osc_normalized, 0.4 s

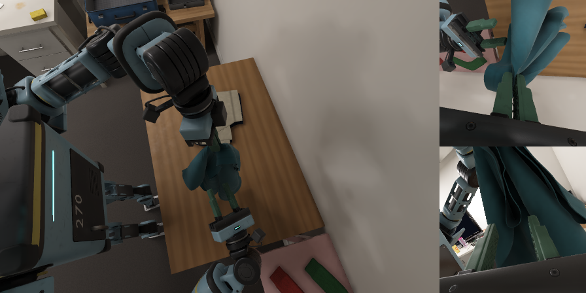R 483 -108 1183, -11 98 17, 93 16 -34, 40. L 497 -29 1332, 17 -30 -94, 38 90 -22, 4. Base. Camera 460 -191 1763, 10 33 -94, 96 -28 0

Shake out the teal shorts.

[-0.014, 0.226, 0.050, 0.000, 0.000, 0.000, 0.27, 0.000, 0.000, 0.000, 0.000, 0.000, 0.000, 0.99, 0.000, 0.000, 0.000]
